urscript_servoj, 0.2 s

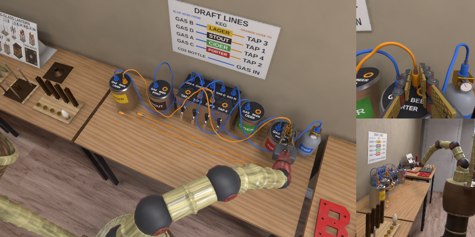R joints 42 38 41 62 122 57 31, 796 -428 1026, 99 7 -14, 7 -100 2, 17. Torso joints 256. Base. Camera -8 -294 2242, 46 26 -85, 41 -91 -6
servoj([0.7378, 0.6691, 0.7093, 1.0803, 2.1288, 0.9982, 0.5489])
rq_move(223)
set_torso([0.256])
set_base([0.000, 0.000, 0.0000])

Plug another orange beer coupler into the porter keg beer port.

servoj([0.7429, 0.6683, 0.7067, 1.0808, 2.1223, 1.0011, 0.5551])
rq_move(255)
set_base([0.000, 0.000, 0.0001])
